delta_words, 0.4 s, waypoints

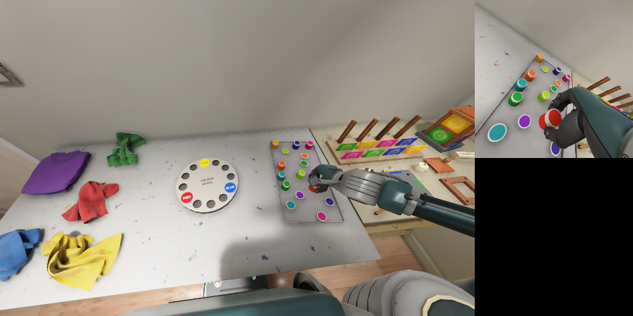R 296 537 285, 1 100 1, 11 -1 99, 27, tips 15 25 124, 24 67 125, 6 67 125, -10 40 60, -21 40 54. Base. Camera 654, 0 79 61, 100 0 0

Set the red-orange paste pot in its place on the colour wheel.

R left 100 up 3 away 10 ccw 7 close 15t502515496i498491498m499493498r500500498l500501497 B500500500
